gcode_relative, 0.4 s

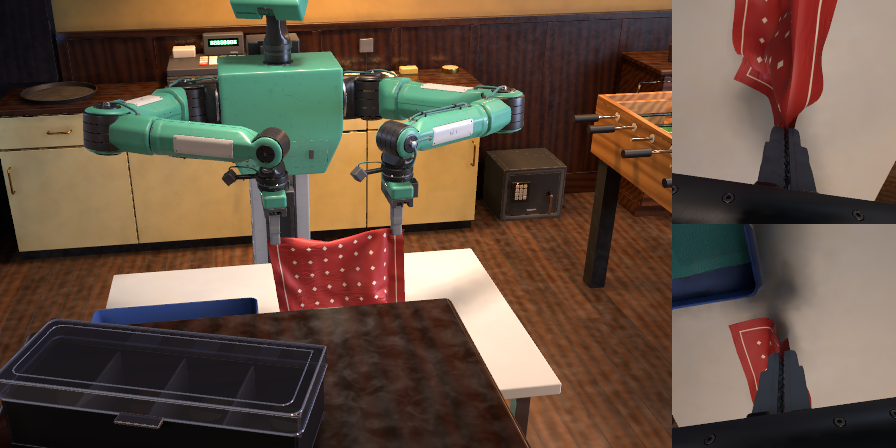R 582 -64 212, 0 0 -100, -100 -1 0, 3. L 584 206 213, 1 0 -100, -100 -1 -1, 2. Base. Camera 2127 -165 954, -90 14 -42, 16 99 -1

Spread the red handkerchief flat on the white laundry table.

T1 G91 G1 X-58.5 Y0.1 Z-56.4 A0.0 B0.0 C0.0 S4.6
T2 G91 G1 X-57.6 Y-0.5 Z-56.9 A0.0 B0.0 C0.0 S4.6
